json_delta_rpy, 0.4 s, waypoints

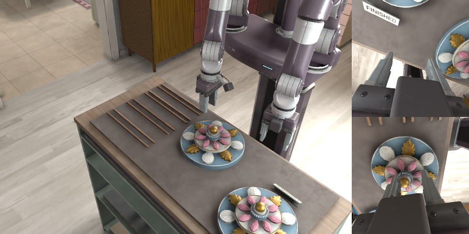R 387 2 1033, 0 0 -100, -99 -12 0, 43. L 361 272 1034, 0 0 -100, 25 -97 0, 67. Base. Camera 1132 648 1834, -51 -56 -66, -74 67 0

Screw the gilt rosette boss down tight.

{"right": {"position": {"x": -32.3, "y": -75.6, "z": 31.3}, "rotation": {"roll": -0.4, "pitch": 0.4, "yaw": 0.0}}, "left": {"position": {"x": 0.0, "y": 0.1, "z": 0.0}, "rotation": {"roll": 0.1, "pitch": 0.0, "yaw": 0.0}}, "base": {"forward": -0.2, "left": 0.2, "turn_left": 0.0}}
